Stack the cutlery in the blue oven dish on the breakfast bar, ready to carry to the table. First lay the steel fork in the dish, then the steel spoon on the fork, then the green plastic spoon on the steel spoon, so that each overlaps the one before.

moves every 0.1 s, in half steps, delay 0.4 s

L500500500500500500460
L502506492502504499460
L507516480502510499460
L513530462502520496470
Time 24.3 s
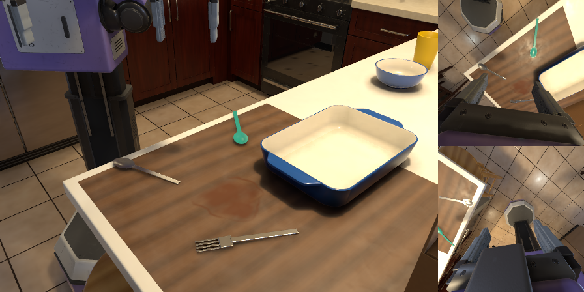C533 R393554430500600500401500511094e322504475 L484553429500600500599500490091e428489491

L518542448504528495500
L523554433506536494500
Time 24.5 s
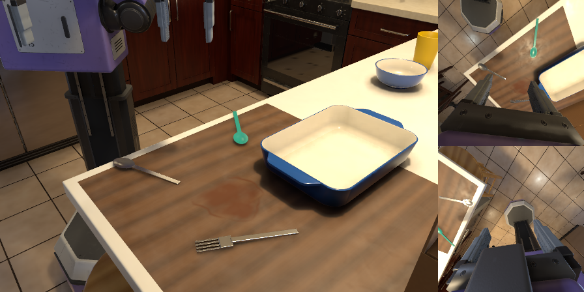C533 R393554430500600500401500511094e322504475 L485554429500600500599500489040e428489491

L527562421507540491500
L531566414506544490500
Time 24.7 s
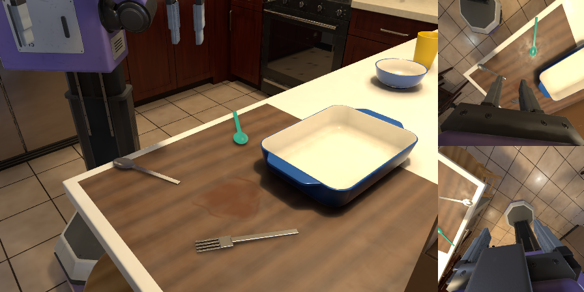C533 R393554431500600500401500511094e322504475 L486556425501600501599499483024e430490488

L532570409506546490500e535544419
L532570409505548488500
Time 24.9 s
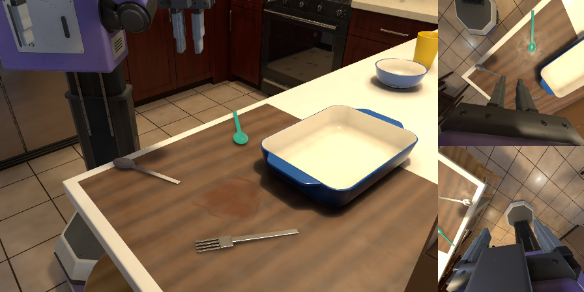C533 R393554430500600500401500511094e322504475 L487561420503600503596498473024e433491484

L531570407505548488500
L531570407503548489500
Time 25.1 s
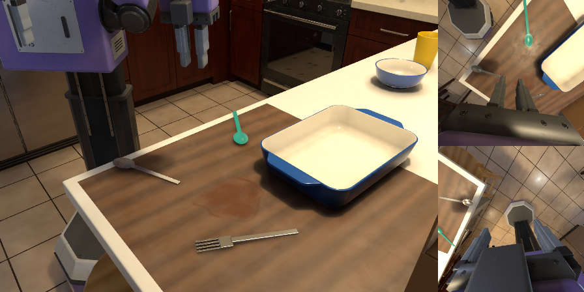C533 R393554430500600500401500511094e322504475 L490566413506600504592496461024e436494477

L533570406502548487500
L533570406500548488500
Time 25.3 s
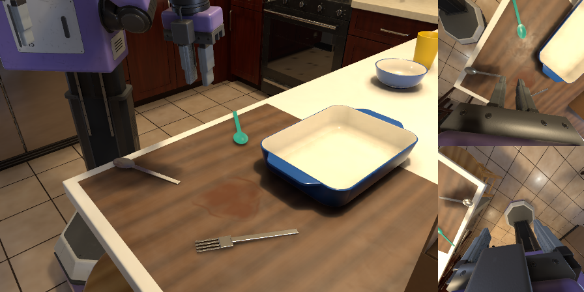C533 R393554430500600500401500511094e322504475 L493572405510599505585494448024e439498471

L533570406499548487500
L532570404499548487500
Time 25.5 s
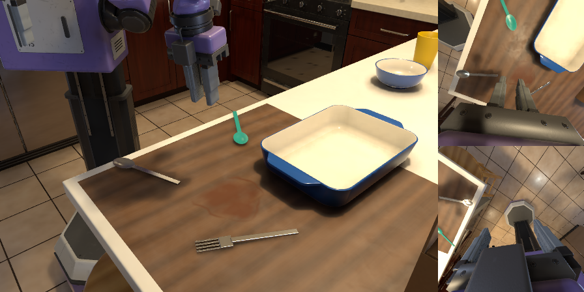C533 R393554430500600500401500511094e322504475 L495578397513599505577493437024e443502464

L532572404499548487500
L532574404497548488500
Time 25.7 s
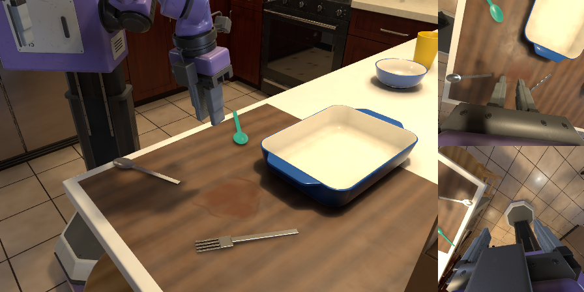C533 R393554430500600500401500511094e322504475 L498582392516599504570491429024e446508459

L531576407497548488500
L530574413496544489500
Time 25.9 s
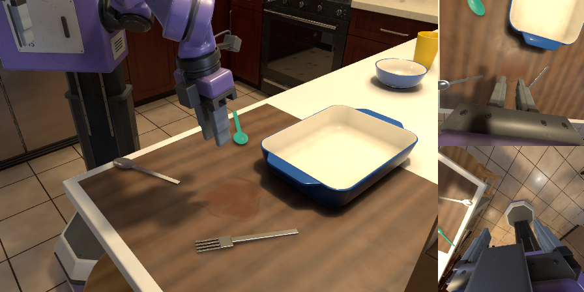C533 R393554430500600500401500511094e322504475 L501590382521598501557489418024e449514454

L526570422496540489500
L521562437495532491500
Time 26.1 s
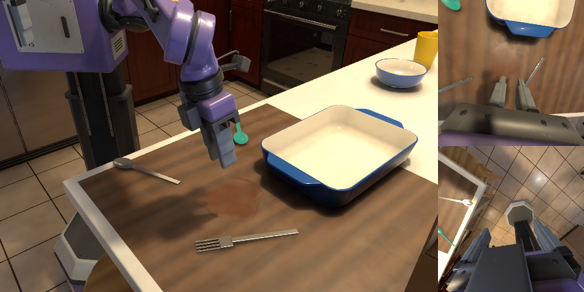C533 R393554430500600500401500511094e322504475 L503596374524597498545487412024e453522449

L514554452496524493500
L509538472
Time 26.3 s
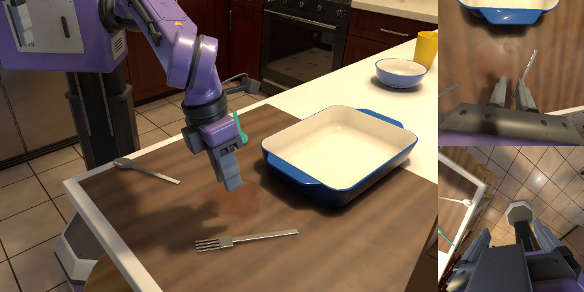C533 R393554430500600500401500511094e322504475 L506602367527596494533485407024e456531446

L502522485497508499500
hold
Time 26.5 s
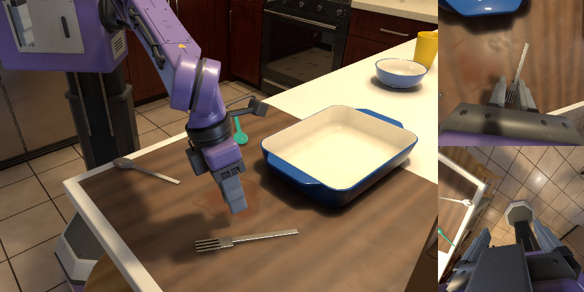C533 R393554430500600500401500511094e322504475 L507606363528596492525484405024e459539444

hold
L500498500
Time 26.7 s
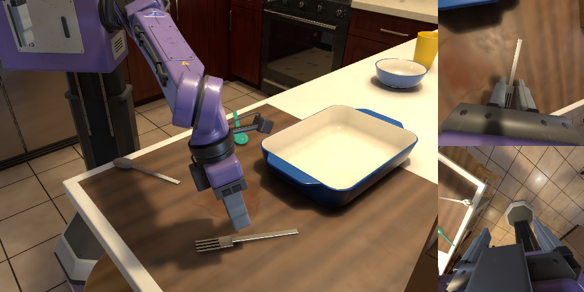C533 R393554430500600500401500511094e322504475 L508610360529595490520483403024e461546443

L500498500
hold
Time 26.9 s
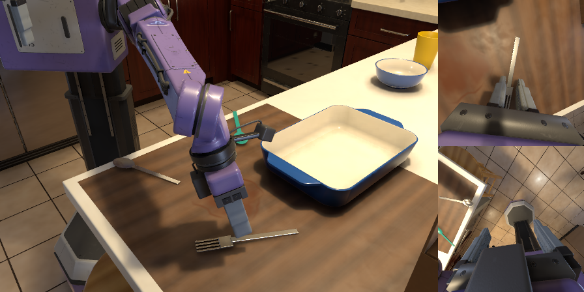C533 R393554430500600500401500511094e322504475 L508611359528595489519483403024e462547443

hold
L500506500
L499518498
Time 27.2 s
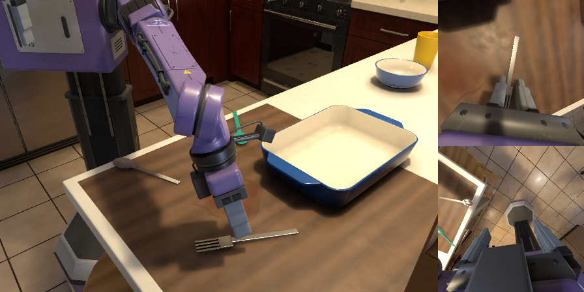C533 R393554430500600500401500511094e322504475 L508611359528595488519482403024e462547443

L499526498
L499530498
L500524500
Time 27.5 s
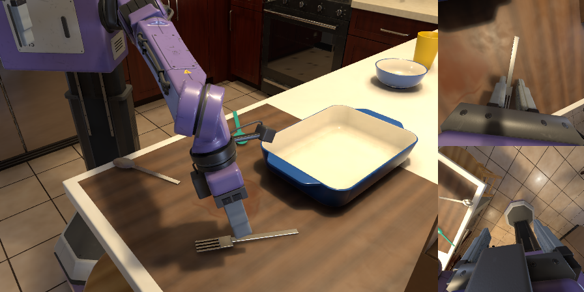C533 R393554430500600500401500511094e322504475 L508612359528595488519482403024e462547443

L500516500
L500508500
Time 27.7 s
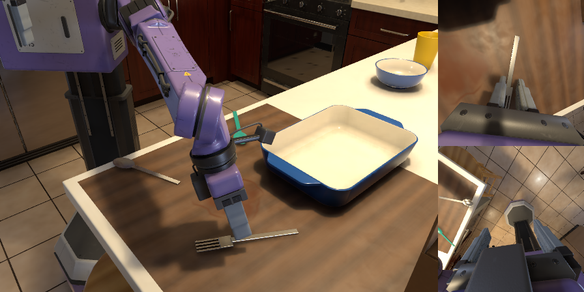C533 R393554430500600500401500511094e322504475 L508613359528595488519482403024e462549442

hold
hold
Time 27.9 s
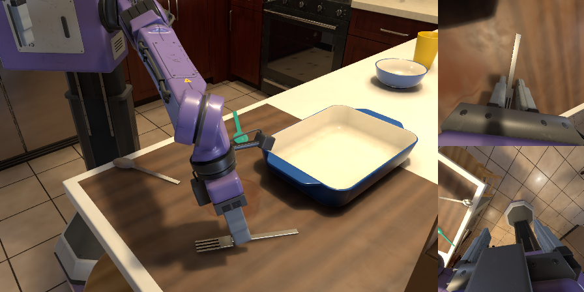C533 R393554430500600500401500511094e322504475 L508616359528595488519482403024e462550442

L500500500500500500483
hold
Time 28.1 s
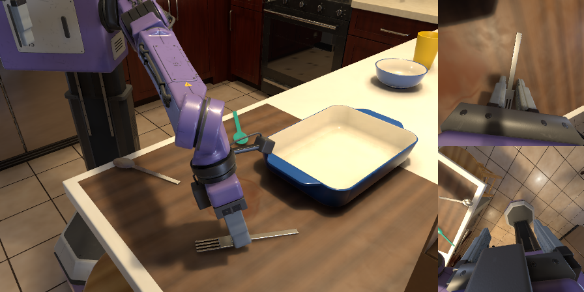C533 R393554430500600500401500511094e322504475 L508617359528595488519482403024e463551442

hold
hold
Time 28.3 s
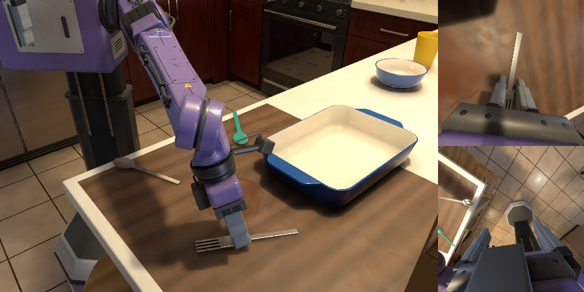C533 R393554430500600500401500511094e322504475 L508617359528595488519482403024e463551442

hold
L500496500500500500496
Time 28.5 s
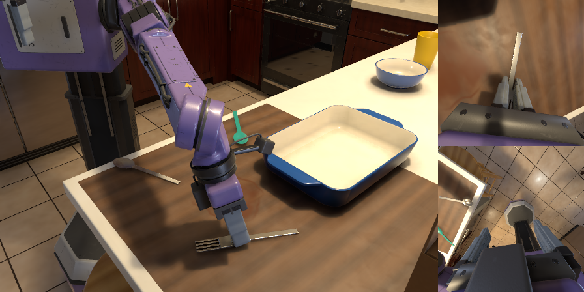C533 R393554430500600500401500511094e322504475 L508617359528595488519482403010e463551442

L500488500
L500476500
L500464500
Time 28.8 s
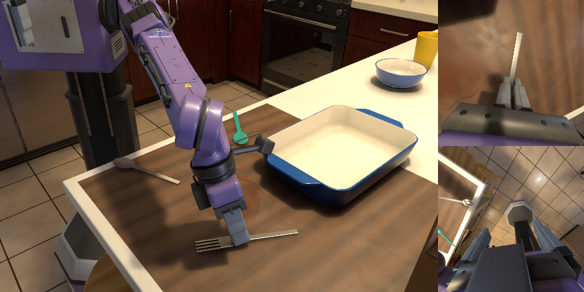C533 R393554430500600500401500511094e322504475 L508617359528595488519482403010e463551442

L498458501
L498458501
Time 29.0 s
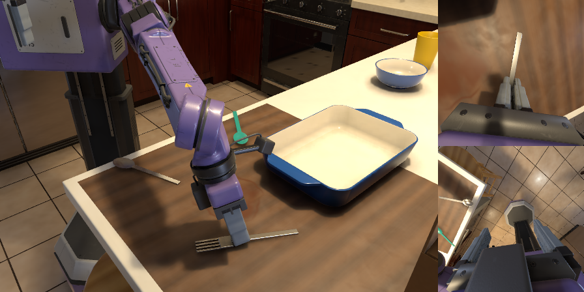C533 R393554430500600500401500511094e322504475 L508616359528595488519482403010e463551442

L498468501
hold
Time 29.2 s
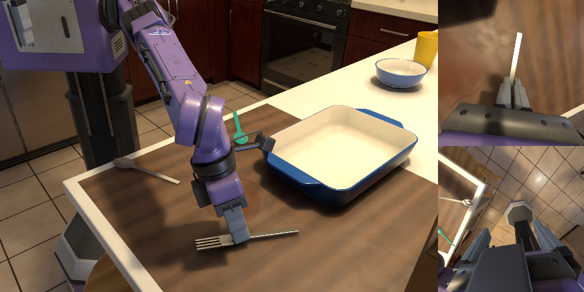C533 R393554430500600500401500511094e322504475 L508614358528595488519482403010e463550442

L500492500
hold
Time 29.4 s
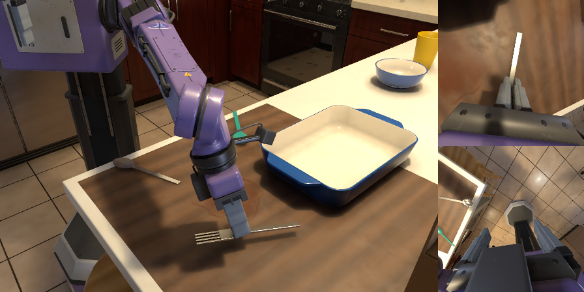C533 R393554430500600500401500511094e322504475 L508609359528595488519482403010e462548443

hold
L501496502
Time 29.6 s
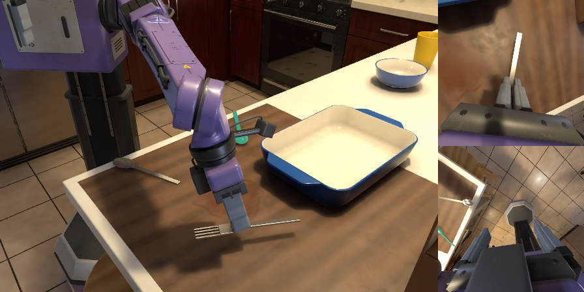C533 R393554430500600500401500511094e322504475 L508608359528595488519482403010e462547443

L502480503
L504458507500498500500
L515438521500492500500
